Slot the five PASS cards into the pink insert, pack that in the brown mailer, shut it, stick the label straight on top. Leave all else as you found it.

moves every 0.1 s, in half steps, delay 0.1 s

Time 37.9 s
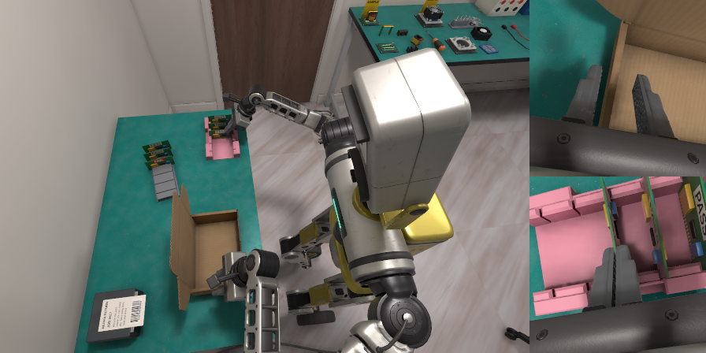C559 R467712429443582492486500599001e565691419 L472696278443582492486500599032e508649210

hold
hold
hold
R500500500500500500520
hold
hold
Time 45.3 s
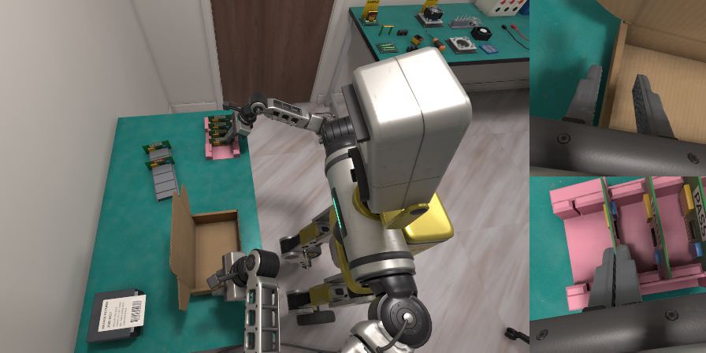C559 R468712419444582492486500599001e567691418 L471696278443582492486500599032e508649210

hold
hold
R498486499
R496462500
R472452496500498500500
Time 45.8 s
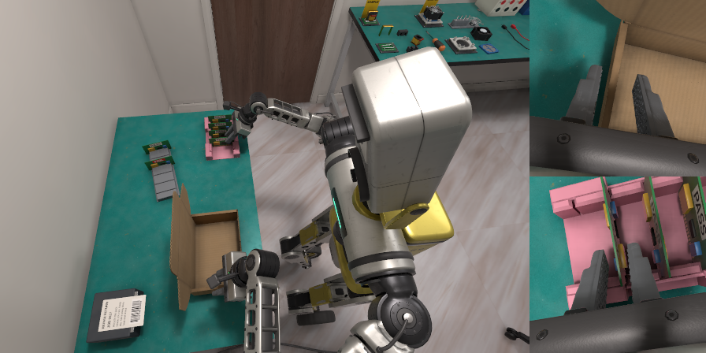C559 R468710419443582492486500599020e566690419 L472696278443582492486500599032e508649210

R433462491500494500500
R403478489500492500500
R392490488500490500500e398472519
R390496487499490502500e396478503
R390498487499490502500e396482489
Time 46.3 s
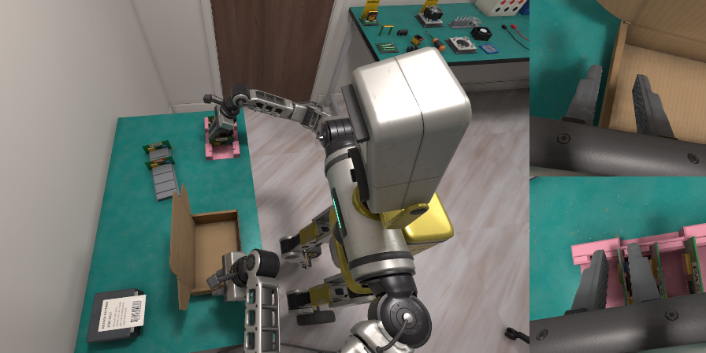C559 R447703416444582488479500598020e543683425 L472696278443582492486500599032e508649210

R390496487500490500500e394484473
R388496486500490500500e390484461
R389498484499490502500e393482452
R389500484501490503500e396474444
R404502484502490501500
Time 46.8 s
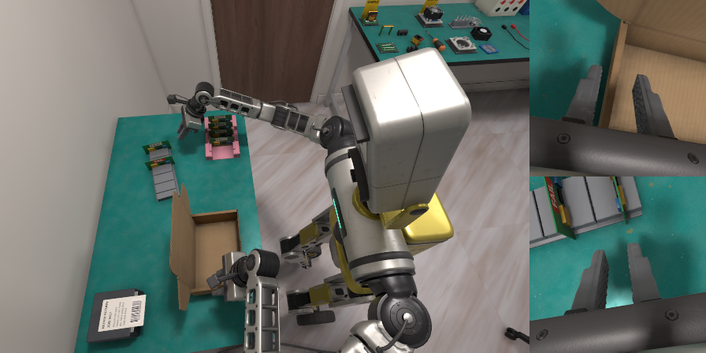C559 R418703413446582483471501596020e514677415 L472696278443582492486500599032e508649210

R426502486502492501500
R453502492
R477502495
hold
hold
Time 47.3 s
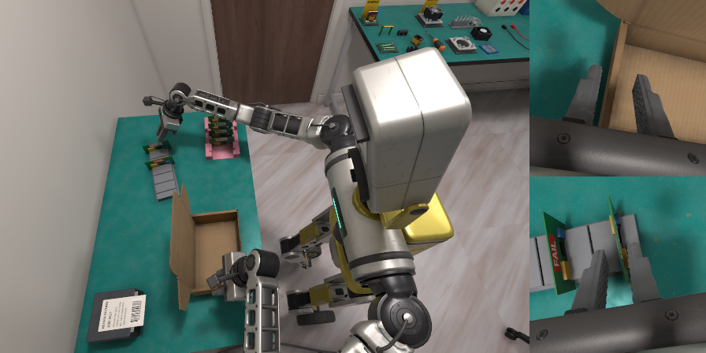C559 R404703411446582481466500594020e503672408 L471696278443582492486500599032e508649210

R501500498
hold
hold
R500520500
R500538500
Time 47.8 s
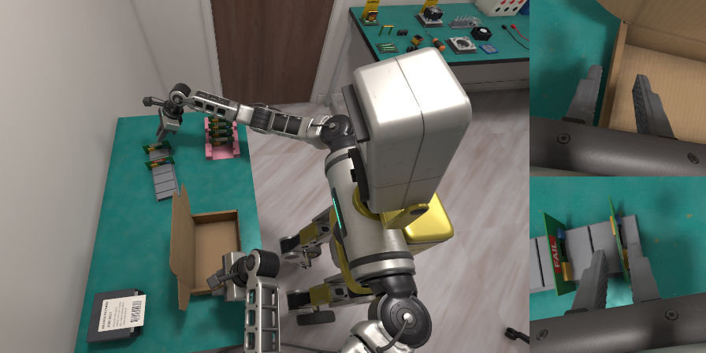C559 R404703411446582481467500594020e504672408 L472696278443582492486500599032e508649210

R500546500
R500538500
R500522500
hold
R500500500
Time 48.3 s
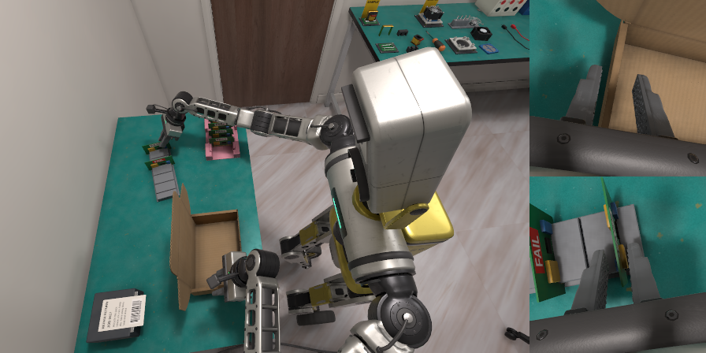C559 R404712411446582481466500594020e504675407 L471696278443582492486500599032e508649210

R500500500500500500480
hold
hold
hold
hold
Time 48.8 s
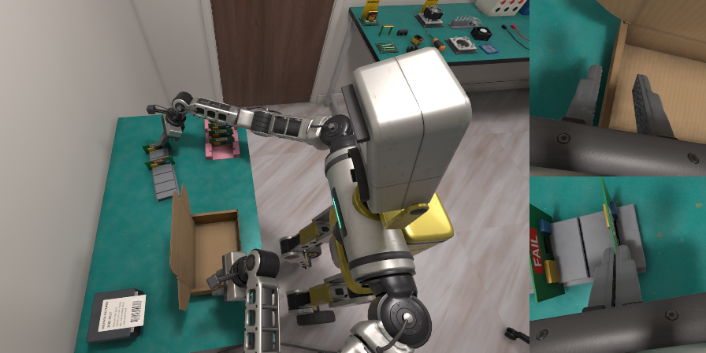C559 R404712411446582481466500594001e504675407 L471696278443582492486500599032e508649210

hold
R500494500
R503476499
R511456498
R543454496499502497500
R577466494499506497500e567530544
R601476493500510496500e587536550
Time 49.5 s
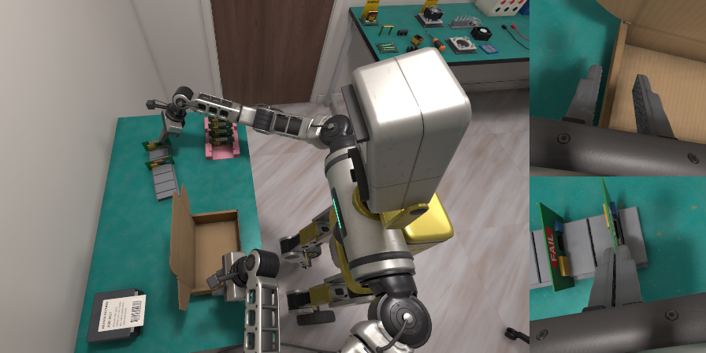C559 R410704410447583482468500595001e512677413 L471696278443582492486500599032e508649210

R611484492500510496500e595526553
R614488492500510496500e598514550
R616492493500510496500e597506545
R615490494500510496500e597500538
R615490497502510494500e594502527
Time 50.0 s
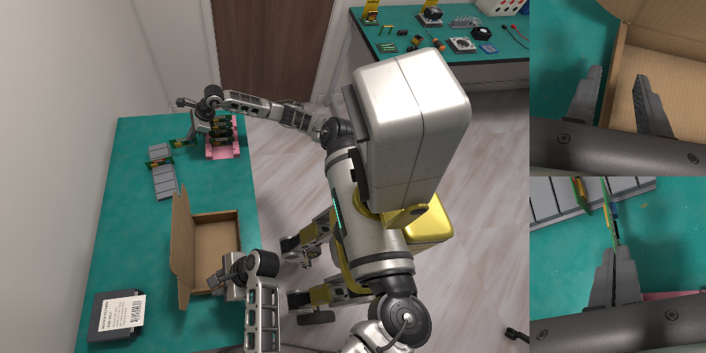C559 R443700408448584488478500598001e538681425 L471696278443582492486500599032e508649210

R615494502500510493500e594510512
R611502504500510493500e591520498
R589508504500508496500
R563510505502506497500
R536506504
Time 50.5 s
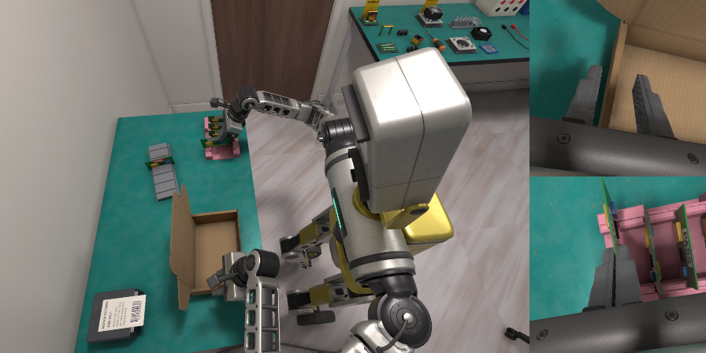C559 R468700409450586493485499599001e558685425 L472696278443582492486500599032e508649210

hold
R502500501498500499500
hold
hold
R498500499
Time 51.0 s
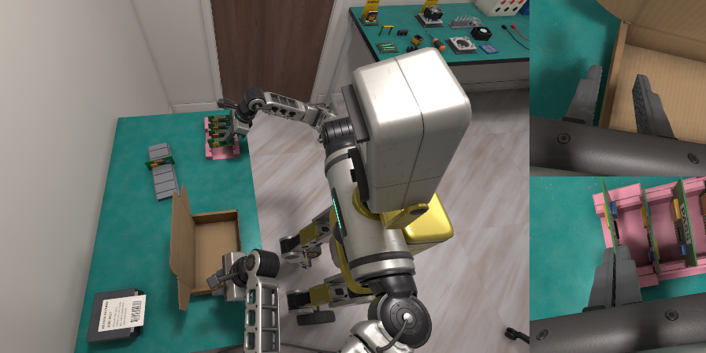C559 R470700409451587493486500599001e560685424 L471696278443582492486500599032e508649210

R496500500 L496500500 B498500500
R491500499 L491500499 B496500500
R487500499 L488500500 B494500500
R482500498 L484500499 B492500500
R478500498 L478500498 B489500500
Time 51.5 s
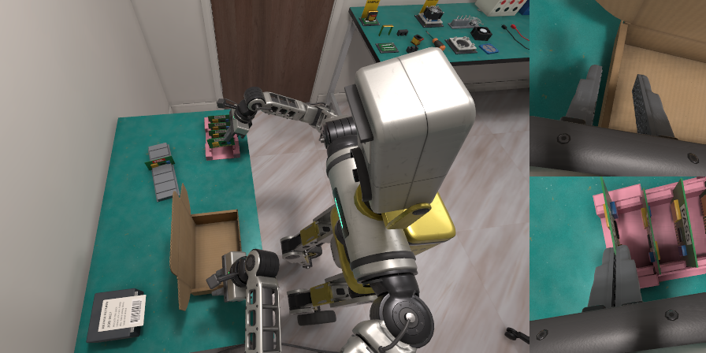C559 R469700409451587493486500599001e559684426 L471696278443582492486500599032e510649210

R476500497 L476498497 B487500500
R473498497 L473498497 B486500500
R471500498 L469500497e497488501 B485500500
R469500497 L469500497e497488501 B485500500
R471500498 L469500497e497498505 B484500500
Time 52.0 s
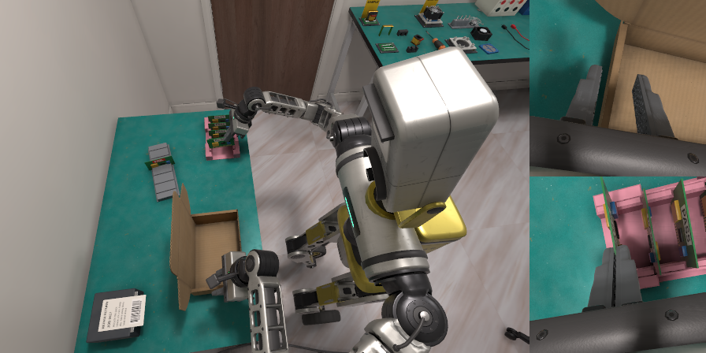C559 R469701409451587493486500599001e560682428 L471696278443582492486500599032e517647211

R471498498 L471500498e497500505 B485500500
R471498498 L472500496 B485500500
R473500497 L473500497 B487500500
R476500497 L477500499 B488500500
R479500499 L481500500 B490500500
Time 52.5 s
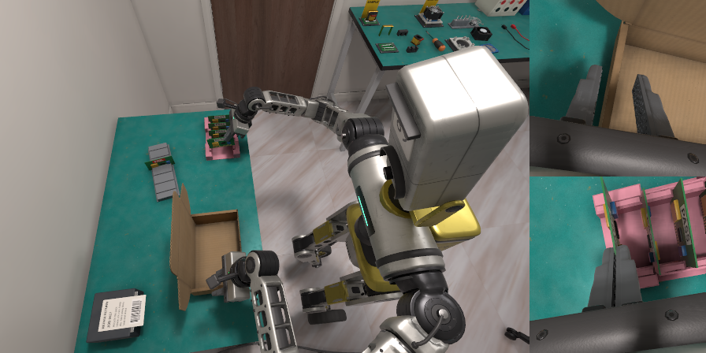C559 R469700409451587493486500599001e561680429 L471696278443582492486500599032e524647213

R484500499 L485500498 B492500500
R491500499 L489500498 B495500500
R494500498 B497500500
L497500501
hold
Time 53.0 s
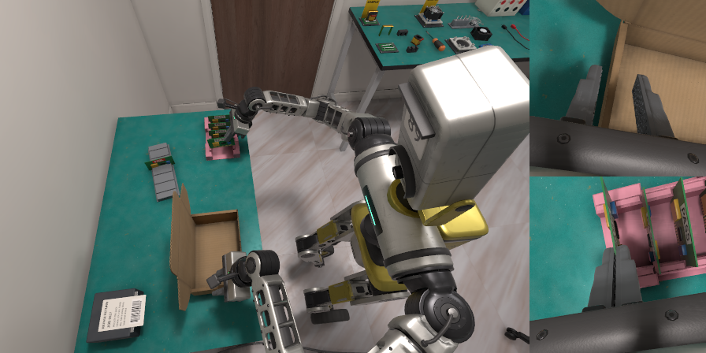C559 R469700409451587493486500599001e561680429 L472696278443582492486500599032e526647214

hold
R498508499
R498516499
R501524498
R500524500
R497518501501500503500
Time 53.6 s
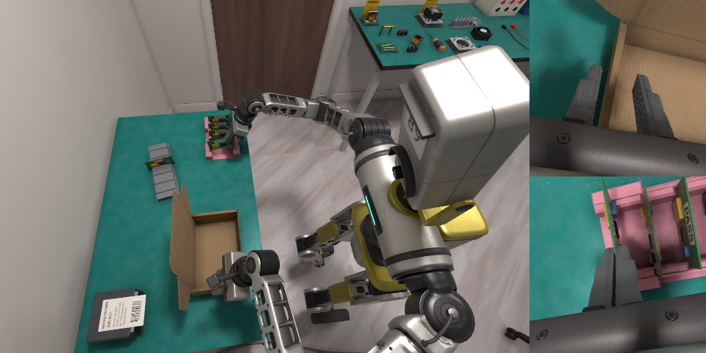C559 R469704408451587493486500599001e562681428 L471696278443582492486500599032e526647214

R496512500500500504500
R499516497498500511500
R504524500498500515500
R504530500498500511500
R503526499500500504500
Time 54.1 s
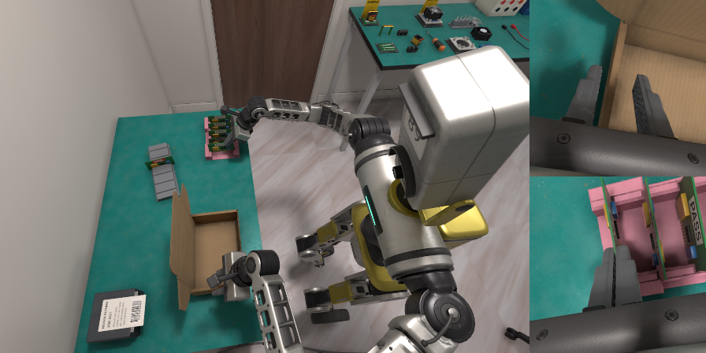C559 R469710409444583492486500599001e568685426 L472696278443582492486500599032e526647214

R500518500
hold
hold
hold
hold
R500500500500500500520 L498492496498510499490
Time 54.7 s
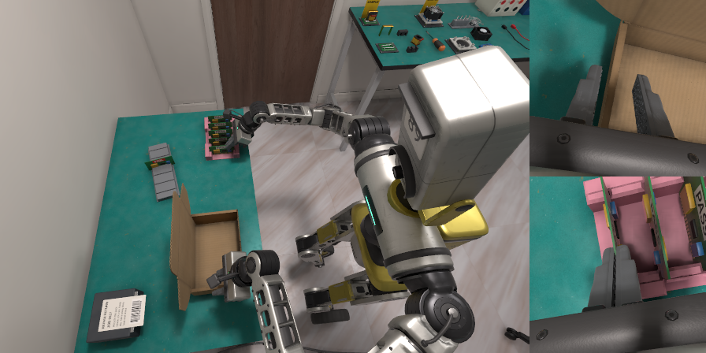C559 R469713409443582492486500599001e569686425 L471696278443582492486500599032e526647214

R500496500500500500525 L494484494498520499500
R500472500500498500500 L494474491499528497500
R502452501503494499500 L492468490498534496500
R504456505507484497500 L490466489498538496500
R505474508510472492500 L490468486498538496500
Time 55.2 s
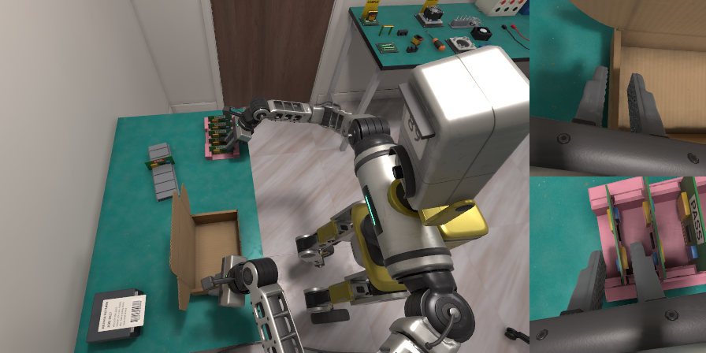C559 R469706409444582491483499598025e567682428 L470690276444583504509502600022e531643207

R502486511511466490500 L490468486498538496500
R502490515512464489500 L491468487496538495500
R504494519514464490500e483472513 L491468487496538495500
R503494521513464491500 L491468487497540498500
R502498523513466491500 L492466486497540498500
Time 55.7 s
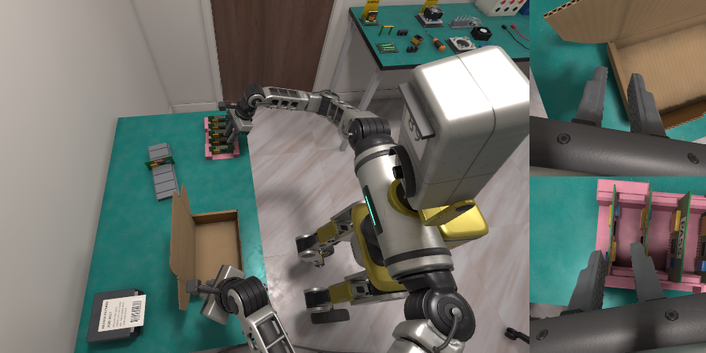C559 R470703413455588485453491588025e563674433 L468682272452585520543503590022e536639202

R503500525513466491500 L494466487498538496500
R504502524514464490500 L494466487496538495500
R502502523514464490500 L494468487496540495500
R502502523511466490500 L492470486498540496500
R504502524511466490500 L491472485498538496500
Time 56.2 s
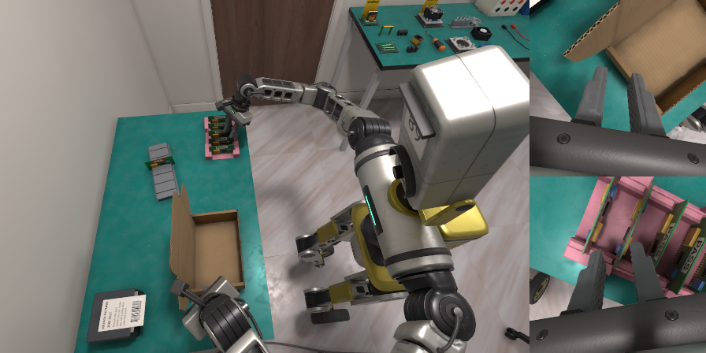C559 R471703419469593483426487566025e558667434 L466673269465588533572503569022e537637202

R505500522513464491500 L486476484497538498500
R502498523514464490500 L482480484497540498500
R502496523514464490500 L480486483496540495500
R503498525513464491500 L476488482496538495500
R503500528513466491500 L474492481497538498500
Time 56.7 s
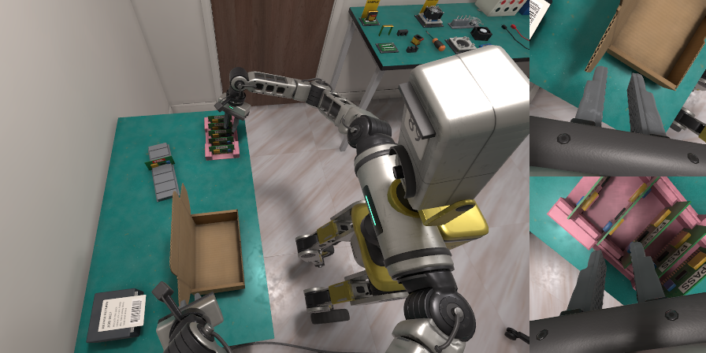C559 R472702426484598486407489534025e552664434 L461667264483590541593501537022e531635207

R503502525513466491500 L472496480497536498500
R502504523514464490500 L477500483497530498500
R502508523514464490500 L483500489498522499500
R503512521513466491500
R503516518513468491500 L497500498
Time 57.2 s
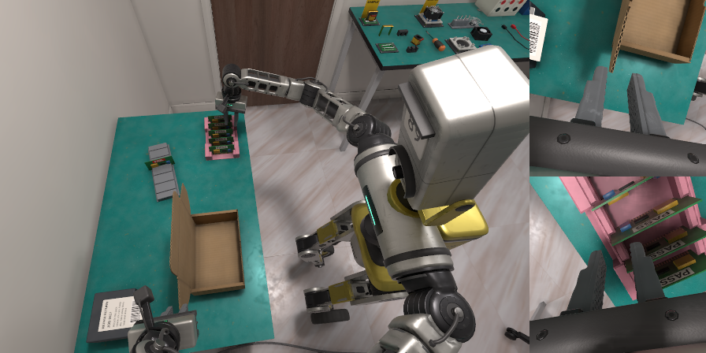C559 R473704432495600494400495505025e546663432 L456666260494590542599500514022e525634215

R503516514510472492500 L500500500498500499500
R501512510506480494500
R501506506504490498500 L500500500
hold
hold
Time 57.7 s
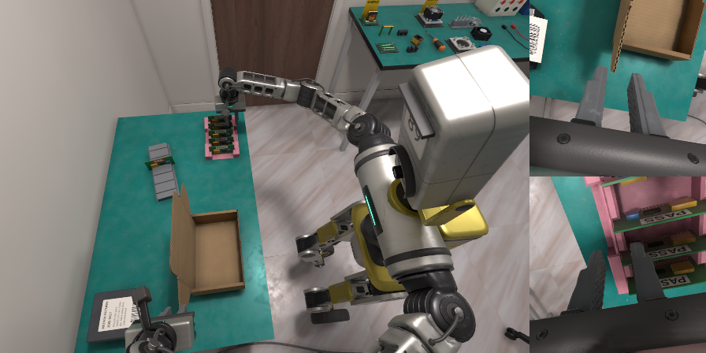C559 R473707434500600500401500486025e544663431 L456666260495591542599499514022e525634215

hold
R498520499
R498540499
R498552499e501524491
R500552500
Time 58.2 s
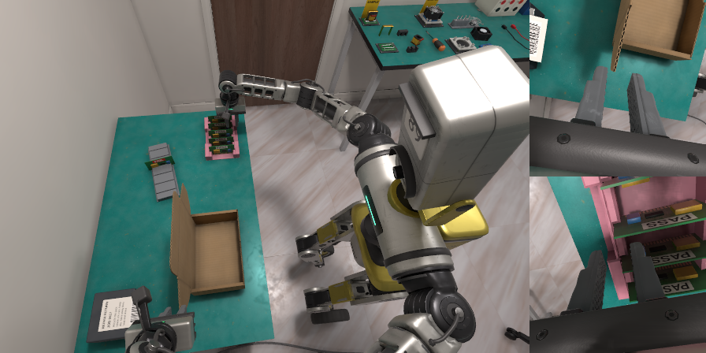C559 R473713434500600500401500486025e545666430 L456666260495591542599499514022e525634215

R500550500
R500542500
R500526500
hold
hold
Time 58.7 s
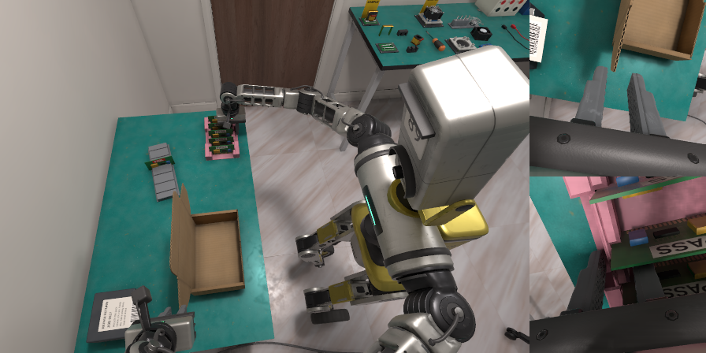C559 R473722434500600500401500486025e545669429 L456666260495591542599499514022e525634215

R500498500500500500496
hold
R500500500500500500496
R500500500500500500496
R500500500500500500496
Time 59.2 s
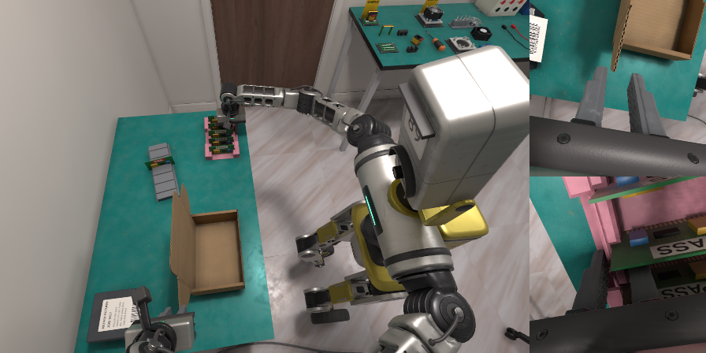C559 R473722434500600500401500486017e545669429 L456666260495591542599499514022e525634215

R500500500500500500496
R500500500500500500496
R500500500500500500496
hold
R500500500500500500496
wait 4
R500496500
R499474497
R500452488
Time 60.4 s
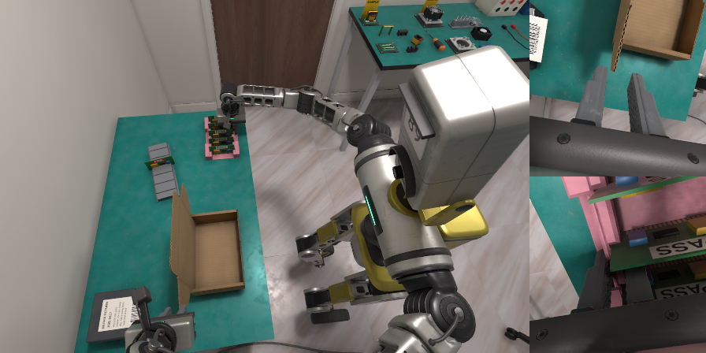C559 R473722434501600500401501486013e545668429 L456666260495591542599499514022e525634215

R500452451
R501468413
R500484391
R499490388
R501490387
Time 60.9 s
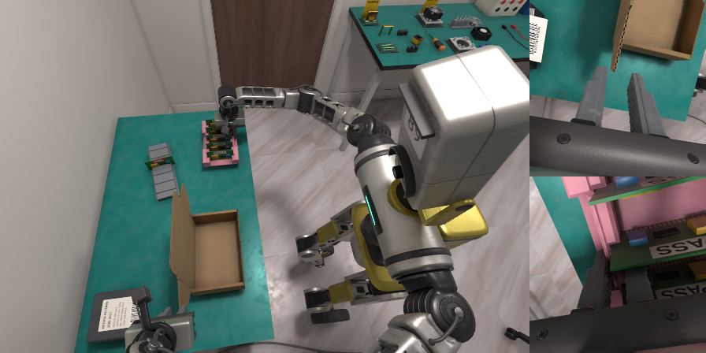C559 R473713413501600501401501486013e543669427 L456666260495591542599499514022e525634215

R501480390e472512477
R503466393e467490484 L500500500
R503452398e463474488
R504442403e456462487
R505440406e453456485
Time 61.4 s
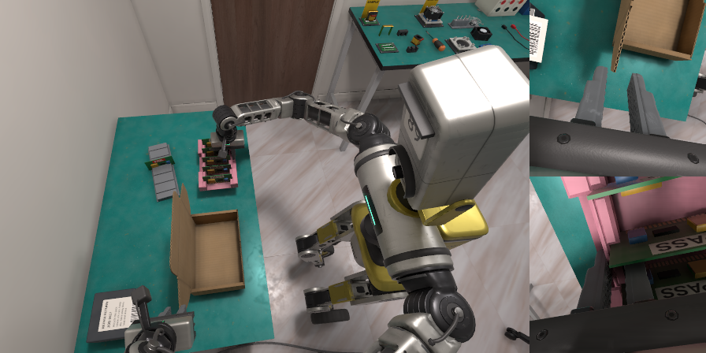C559 R474706387500600501401500486013e533666422 L456666260495591542599499514022e525634215

R508452401e453462477
R511470393e451468469
R511486389e451470462
R511496389e449470454
R513500390e451482446
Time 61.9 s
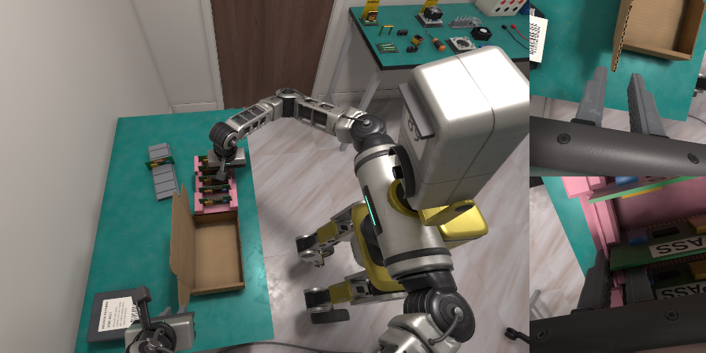C559 R477697357501600501401501486013e519657413 L456666260495591542599499514022e525634215

R513500390e454492438
R512500387e453488428
R512498387
R513498390
R514498395
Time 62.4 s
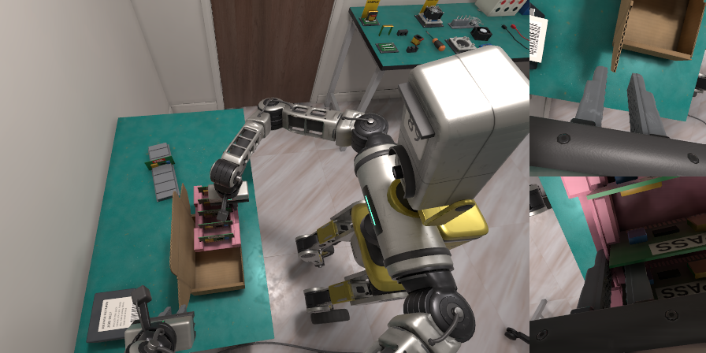C559 R480698330501600501401501486013e507656393 L456666260495591542599499514022e525634215

R511498415
R508496439
R503498469
hold
R500498500
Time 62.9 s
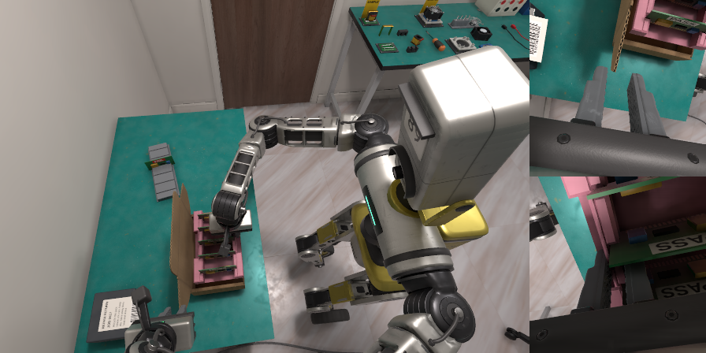C559 R482698313500600501401501486013e504656381 L456666260495591542599499514022e525634215

hold
R498500499499500502490
R489512498
R481528497
R484542499
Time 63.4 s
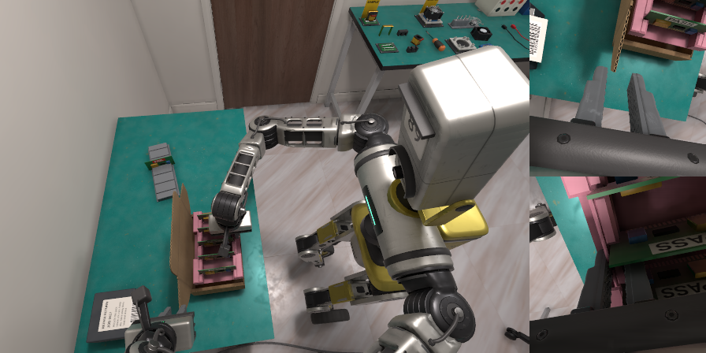C559 R481700313500600500401500486013e504657380 L456666260495591542599499514022e525634215

R493552500
R500558500
R500558500
R500550500
R500540500
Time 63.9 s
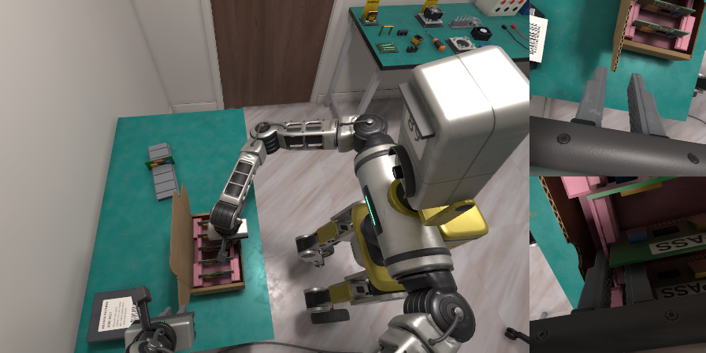C559 R480715313500600500401500486013e506663380 L456666260495591542599499514022e525634215

R500532500
R500524500
R501512498
hold
R500498500498500499500
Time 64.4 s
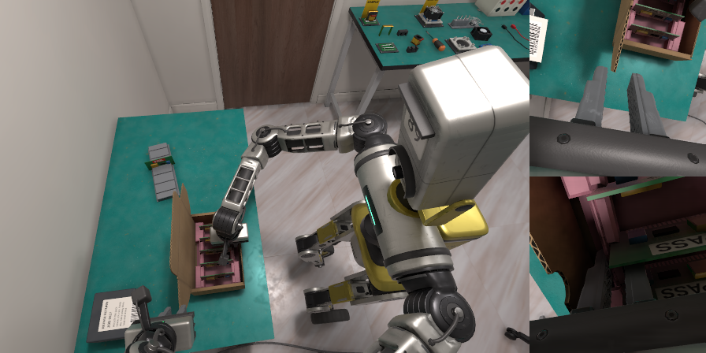C559 R480721313500600500401500486013e507666380 L456666260495591542599499514022e525634215

hold
R500500500498500499510
R500500500500500500508
hold
hold
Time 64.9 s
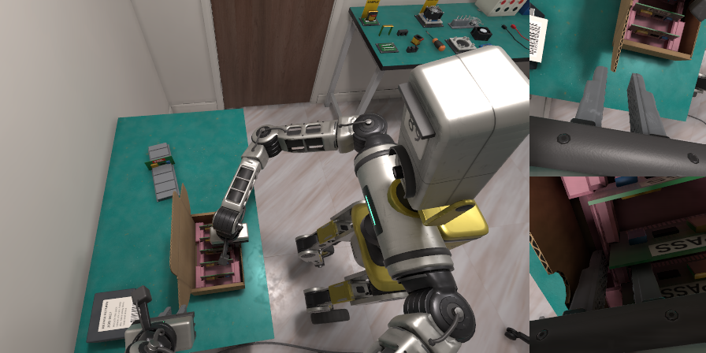C559 R480721313500600500401500486021e507666380 L456666260495591542599499514022e525634215

R500496500
R500474500
R500446500
R500416500
R497400505498502499500
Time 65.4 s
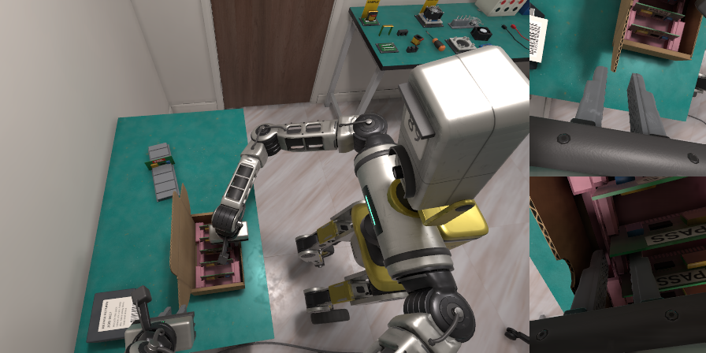C559 R480713313500600500401500486021e506661380 L456666260495591542599499514022e525634215

R484402525492500497500
R469416549485500498500
R459424564481500497500
R458428570479500496500
R453430570477500495500
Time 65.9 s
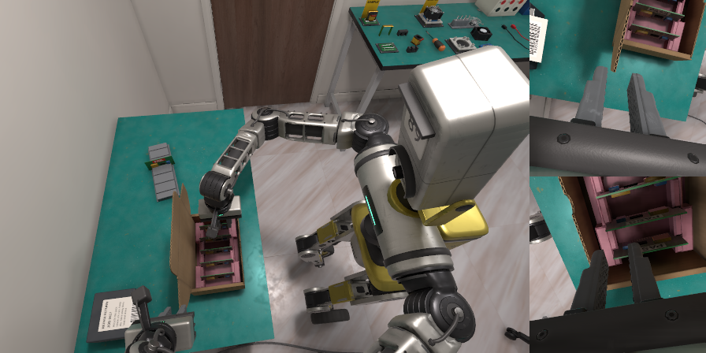C559 R473690324502599488401500487021e507652393 L456666260495591542599499514022e525634215

R447432568478500498500
R442430562478500498500
R436432557481500497500
R427440551481500497500
R423454544481500497500
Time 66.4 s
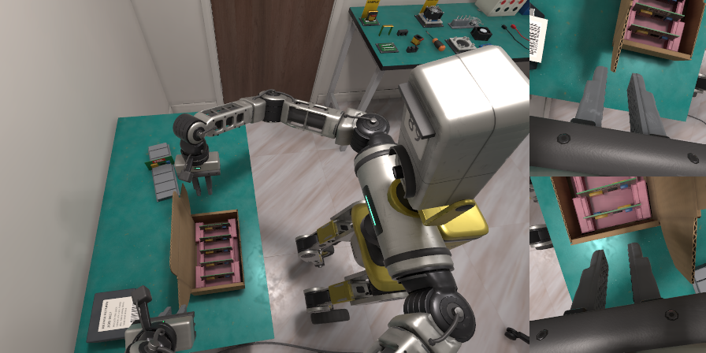C559 R457671341505595469401500487021e508644398 L456666260495591542599499514022e525634215

R430478532484500499500
R447498521488500500500
R469506511
hold
hold
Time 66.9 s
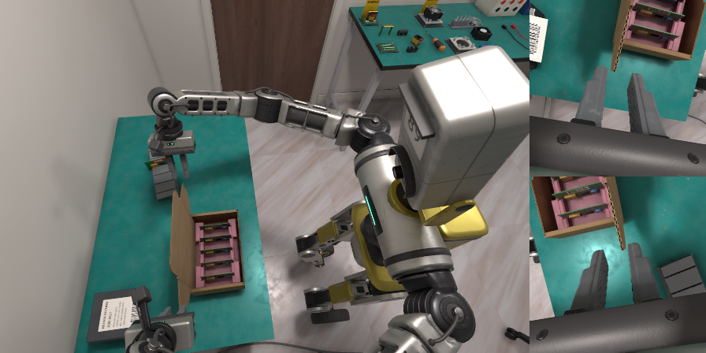C559 R444667347506590458401500486021e505640392 L456666260495591542599499514022e525634215

R500500500
R500502500 L499502502
R500514493 L498514506500502500500
R501526487 L497528512
R503536481 L495540518500502500500
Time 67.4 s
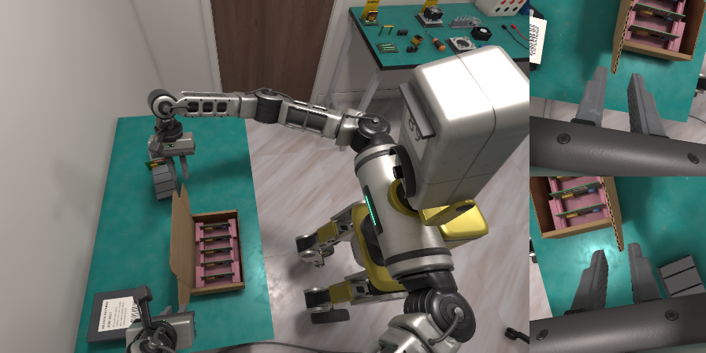C559 R444670346506591458401500486021e505642392 L455669262495591542599499513022e525636216

R503536481 L495542518
R502534485 L497538517
R501526487 L499528513
R502514494 L500516507
R501504498
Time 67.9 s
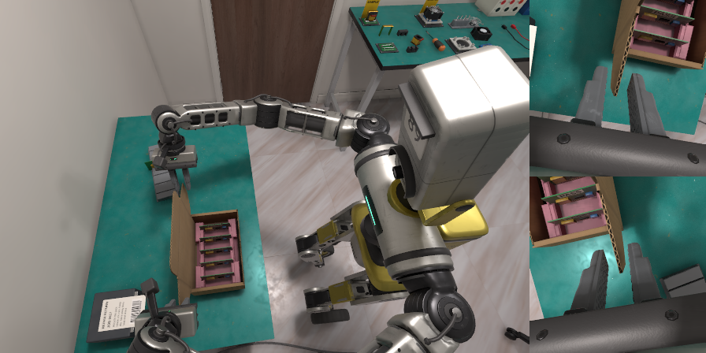C559 R445678342506591458401500486021e506646392 L455678266495591542599499512022e524639217

R500500500 L500500500
hold
R500500500498500499497 L500500500500500500497
R500500500498500499496
R500500500500500500497 L500500500500500500497
hold
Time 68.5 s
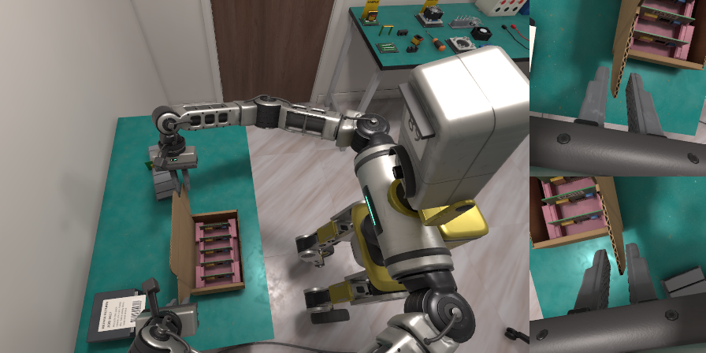C559 R445678342506590458401500486015e506646392 L455678266495591542599500512016e524640217

R500500500500500500497 L500500500500500500497
hold
R500498500500500500497 L500500500500500500497
hold
R500500500500500500497 L500500500500500500497
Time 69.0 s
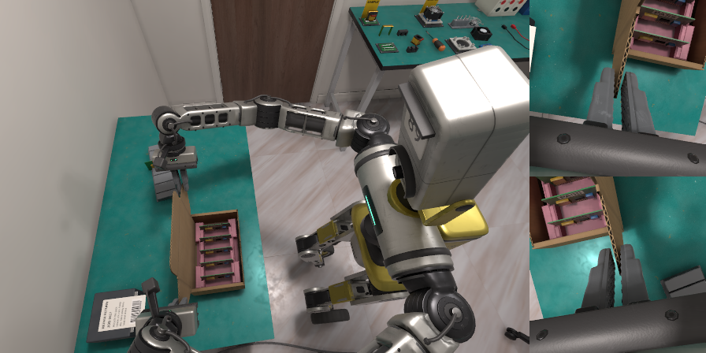C559 R445678342506590458401500486008e506646392 L455678266495591542599500512009e524640217

hold
L500500500500500500497
hold
hold
L500500500500500500508
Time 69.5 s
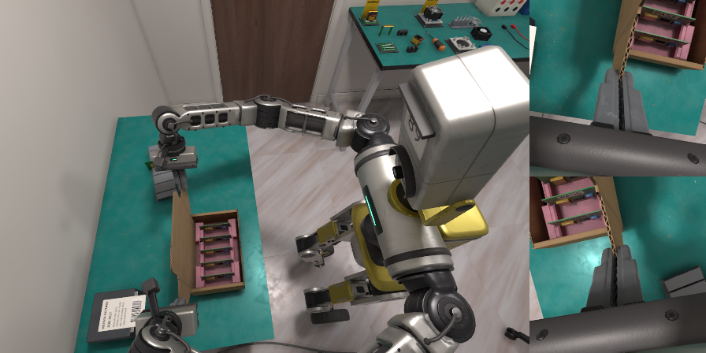C559 R445677342506590458401500486002e506646392 L455678266495591542599500513002e524640217

hold
hold
R502500501500504500500 L502500501500498500500
R504500500500512500500 L504500500500490500500
R509500501500522500500 L509500501500480500500e516494479
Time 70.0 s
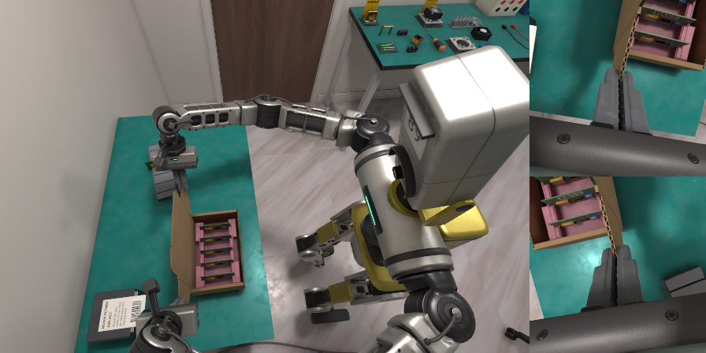C559 R445677342504590458400500490002e506647393 L455678266493591542599500516002e524640216

R512500500500530500500 L512500503500470500500
R514500500501536498500 L516500505501464498500
R515500498501538498500 L516500505501462498500
R515500498500538500500 L515500507500460500500
R517500496500538500500e514516523 L514500509500460500500
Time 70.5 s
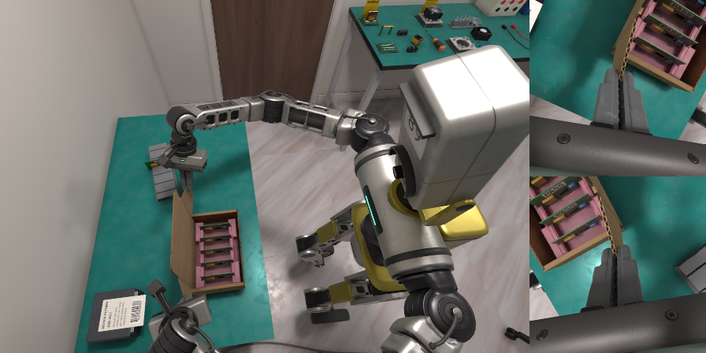C559 R449678342491591459402500522002e511650402 L459678267480591537589500546002e530638208

R515500495500538500500 L514500509501460498508
R514500492499538497500 L512498510501462498500
R514500492499540497500 L511498512500462500500
R514500492500540500500 L511500512500462500500
R513502491500538500500 L510500514501460498500
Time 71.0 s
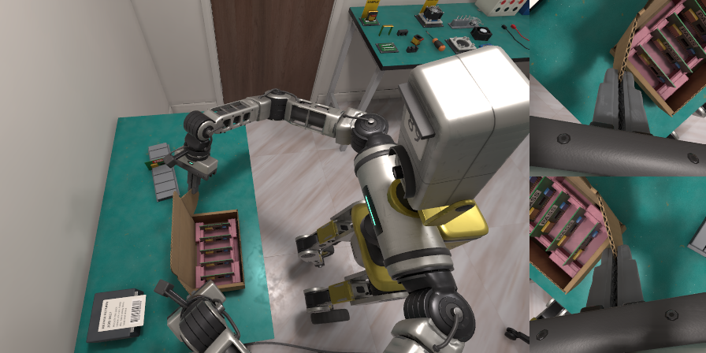C559 R452678340477591465416500555002e514652407 L462678269468591528567500574003e532637206

R512502489499538497500 L510500514501460498500
R512502489499538497500 L508500514500462500500
R512502489500538500500 L508500514500462500500
R510502488500538500500 L506500516501462498500
R509502486501538498500 L504498517501460498500e484480521
